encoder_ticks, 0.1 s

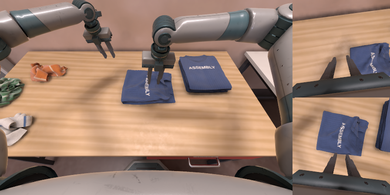R joints 96 25 -95 115 88 -81 89, 539 -38 983, 10 7 -99, 3 -100 -7, 36. L joints 94 36 -96 80 92 -74 41, 755 226 979, 19 -13 -97, -6 -99 12, 42. Torso joints 716. Base. Head 0 55. Camera 129 1 1430, 57 0 -82, 0 -100 0
3139,2333,962,3352,3045,1126,3056,36,3115,2459,953,2955,3089,1211,2516,42,716,0,0,2048,2047,2674

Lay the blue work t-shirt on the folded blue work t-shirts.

3143,2227,946,3274,3063,1099,3079,36,3094,2422,961,2902,3120,1199,2469,42,717,0,0,2048,2049,2673
